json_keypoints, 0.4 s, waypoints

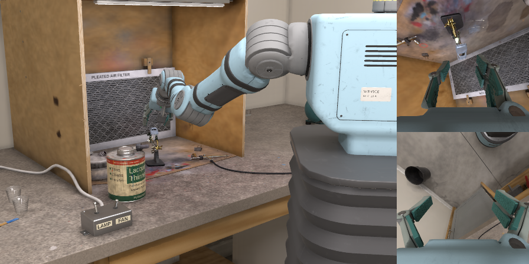R 521 -387 1066, 0 0 -100, 0 100 0, 120. L 605 554 1031, 67 34 -65, -25 94 23, 57. Camera -885 245 1353, 97 11 -23, 11 -99 0
{"right": {"points": [521.6, -387.5, 1186.0, 521.3, -457.4, 1065.9, 521.4, -317.5, 1066.0]}, "left": {"points": [524.1, 512.9, 1109.0, 595.2, 590.3, 1039.5, 614.7, 517.7, 1021.5]}}

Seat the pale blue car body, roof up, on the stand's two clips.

{"right": {"points": [521.0, -387.3, 1186.3, 521.0, -457.3, 1066.3, 521.0, -317.3, 1066.3]}, "left": {"points": [480.3, 491.9, 1144.8, 551.5, 571.0, 1075.9, 571.9, 494.1, 1057.2]}}
